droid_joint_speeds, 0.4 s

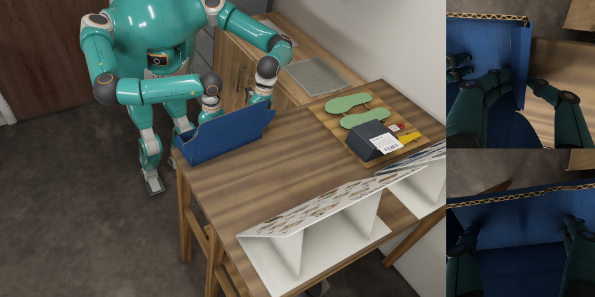R joints 109 39 -66 84 82 -94 -19, 569 -33 877, 11 0 -99, 8 100 1, 126, tips 0 -75 145, 12 74 147, -12 74 147. L joints 93 50 -44 90 76 -99 -35, 587 137 888, 13 -12 -99, 0 99 -12, 18, tips 0 17 143, 12 -19 145, -12 -18 145. Torso joints 386. Base. Camera 1224 -446 1716, -55 38 -74, 51 86 7

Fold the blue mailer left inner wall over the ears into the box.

[0.00, 0.00, 0.00, 0.00, 0.00, 0.00, 0.00, 0.07, 0.000, 0.003, 0.002, 0.000, 0.000, 0.000, 0.000, 0.000, 0.000, -0.05, 0.04, 0.05, 0.01, 0.04, 0.05, -0.05, 0.99, 0.000, -0.019, -0.007, 0.000, 0.021, -0.005, 0.000, 0.021, -0.005, 0.000, 0.000, 0.000, 0.000]
